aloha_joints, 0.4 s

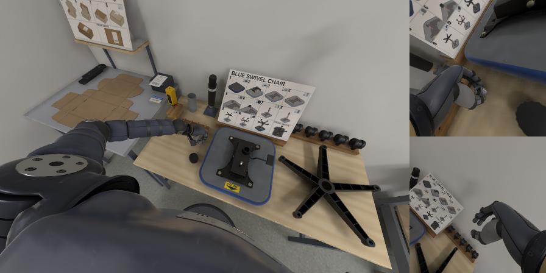R joints 65 86 -36 110 94 -61 6, 510 -385 533, 32 11 -94, 88 32 34, 17, tips 15 31 124, 23 62 125, 6 63 125, -10 40 66, -21 39 60. L joints 40 49 -76 90 47 -30 16, 510 204 26, 0 0 -100, -81 59 0, 21, tips 15 -27 124, 23 -62 125, 7 -63 125, -10 -40 60, -21 -40 55. Torso joints 729. Base. Head 21 57. Camera 116 25 728, 51 20 -84, 36 -93 0
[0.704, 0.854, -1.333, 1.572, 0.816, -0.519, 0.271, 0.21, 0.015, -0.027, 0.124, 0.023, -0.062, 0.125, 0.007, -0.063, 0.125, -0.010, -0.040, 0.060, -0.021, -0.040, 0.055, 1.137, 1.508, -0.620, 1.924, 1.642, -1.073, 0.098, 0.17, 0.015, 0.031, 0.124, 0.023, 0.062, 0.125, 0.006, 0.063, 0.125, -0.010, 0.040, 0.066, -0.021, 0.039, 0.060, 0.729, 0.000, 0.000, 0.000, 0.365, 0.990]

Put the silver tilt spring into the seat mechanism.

[0.716, 0.875, -1.322, 1.617, 0.819, -0.551, 0.282, 0.06, 0.015, -0.034, 0.123, 0.023, -0.059, 0.124, 0.006, -0.058, 0.123, -0.010, -0.041, 0.058, -0.021, -0.040, 0.053, 1.137, 1.509, -0.620, 1.924, 1.643, -1.072, 0.098, 0.18, 0.015, 0.031, 0.124, 0.023, 0.062, 0.125, 0.006, 0.063, 0.125, -0.010, 0.040, 0.066, -0.021, 0.039, 0.060, 0.729, 0.000, 0.000, 0.000, 0.362, 0.989]
